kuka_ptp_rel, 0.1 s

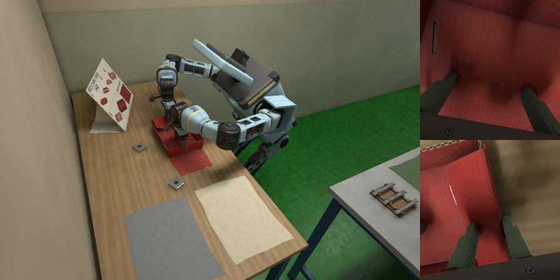R joints 137 32 -93 102 100 -91 68, 512 -124 864, 0 0 -100, 2 -100 0, 35. L joints 133 21 -96 97 -84 86 -103, 511 54 815, 0 0 -100, 2 -100 0, 91. Torso joints 268. Base. Camera 878 1029 1688, -38 -68 -63, -89 45 6

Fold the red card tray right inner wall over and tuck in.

R: PTP_REL {A1 0.00, A2 -0.02, A3 -0.02, A4 0.01, A5 -0.03, A6 -0.01, A7 0.06}
R: GRIP(29.8)
L: GRIP(91.6)
